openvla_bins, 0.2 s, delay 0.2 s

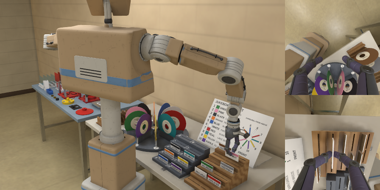R 445 288 1437, 5 94 33, -81 24 -54, 0, tips 0 -7 146, 0 7 146. L -357 -9 1876, 1 97 25, -3 -25 97, 52, tips 0 34 146, 0 -34 146. Base. Camera 880, -1 -95 -31

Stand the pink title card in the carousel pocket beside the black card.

103 116 151 126 126 129 0 128 128 128 128 128 128 128 128 128 128 128 128 106 128 128 128 128 128 128 128 128 128
